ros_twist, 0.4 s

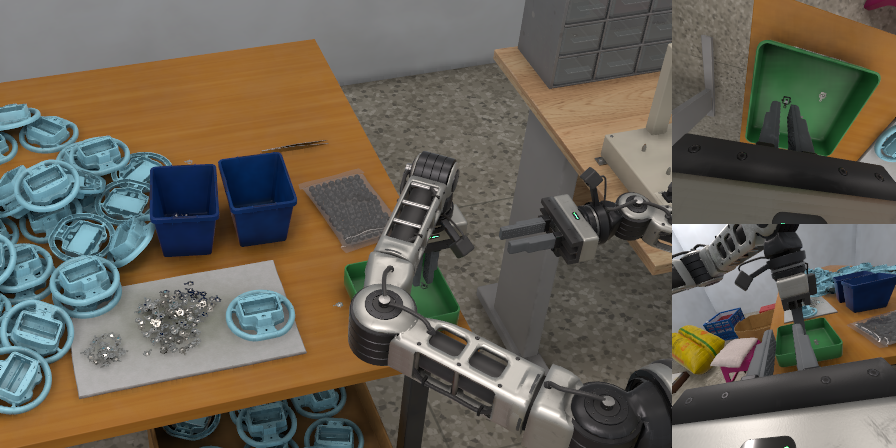R 489 125 133, 0 100 0, 100 0 0, 23. L 513 260 66, 2 0 -100, -2 100 0, 11. Camera -650 806 1304, 71 -24 -66, -30 -95 3

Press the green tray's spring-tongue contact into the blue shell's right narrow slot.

right_twist: {linear: {x: 0.001, y: 0.103, z: 0.000}, angular: {x: 0.00, y: 0.00, z: 0.00}}
right_gripper: {position: 0.023}
left_twist: {linear: {x: -0.015, y: 0.022, z: 0.085}, angular: {x: -0.01, y: 0.01, z: 0.92}}
left_gripper: {position: 0.008}
